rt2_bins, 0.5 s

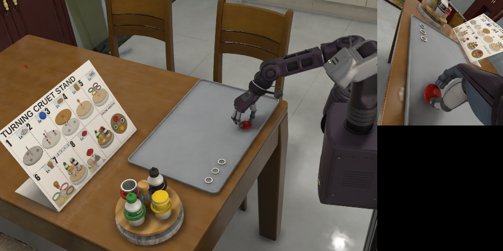R 365 -374 819, 1 0 -100, 83 55 1, 27, tips 13 20 104, 20 59 105, 5 60 105, -9 34 55, -18 33 50. Base. Camera 196 894 1901, 22 -73 -65, -97 -21 -9

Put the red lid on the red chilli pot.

0 127 128 127 128 128 128 217 128 134 128 128 121 128 128 120 128 128 128 128 128 128 128 128 128 128
